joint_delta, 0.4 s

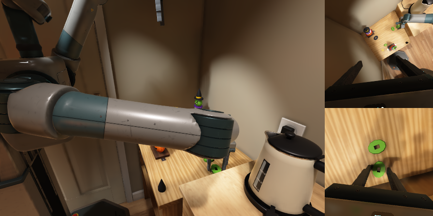R joints 81 31 -105 73 -92 69 -18, 703 -246 17, 0 0 -100, 87 -49 0, 61. L joints 152 -16 147 48 33 109 139, 613 179 713, 6 -3 -100, -48 -88 0, 128. Torso joints 712. Base. Camera 253 -659 577, 36 85 -38, 92 -40 -3

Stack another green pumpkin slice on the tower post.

R497499500498499497499500 B500500500
